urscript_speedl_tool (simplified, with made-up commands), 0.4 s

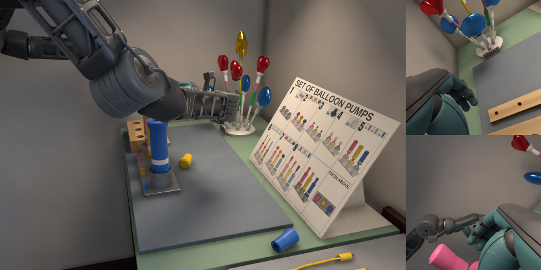R -119 282 1013, -98 6 19, 19 1 98, 43, tips 15 18 124, 23 76 125, 6 76 125, -10 40 66. L -229 390 1249, 0 100 -1, -90 -1 -44, 61, tips 15 -9 125, 23 -84 126, 6 -85 126, -10 -40 66. Base. Camera 1285, 0 38 92, 100 1 0

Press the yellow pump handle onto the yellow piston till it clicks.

right: speedl(in_tool([-0.081, 0.004, -0.031, 0.76, -0.83, -0.21]), a=5)
right: rq_move(140)
right: set_thumb([0.000, 0.000, 0.000])
right: set_index([0.000, 0.000, 0.000])
right: set_middle([0.000, 0.000, 0.000])
right: set_ring([0.000, 0.000, 0.000])
left: speedl(in_tool([0.000, 0.000, 0.000, 0.00, 0.00, 0.00]), a=5)
left: rq_move(94)
left: set_thumb([0.000, 0.000, 0.000])
left: set_index([0.000, 0.000, 0.000])
left: set_middle([0.000, 0.000, 0.000])
left: set_ring([0.000, 0.000, 0.000])
set_base([0.000, 0.000, 0.000])
